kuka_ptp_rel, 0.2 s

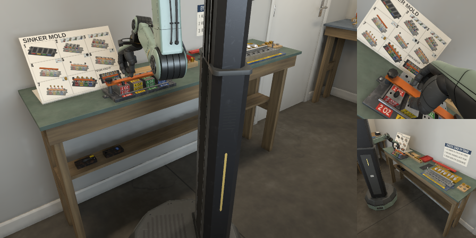R joints 77 -14 118 11 -67 -17, 225 -373 966, 2 -3 -100, 50 -87 3, 33, tips 19 30 148, 31 82 150, 8 82 149, -13 49 75. Torso joints 832. Base. Camera 126 900 1420, -9 -87 -49, -99 11 -1

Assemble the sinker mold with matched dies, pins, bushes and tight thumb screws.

PTP_REL {A1 5.81, A2 4.52, A3 -4.33, A4 3.64, A5 -1.40, A6 -5.86}
GRIP(34.3)
SET_ring({ring_x 0.0, ring_y -0.4, ring_z 1.3})
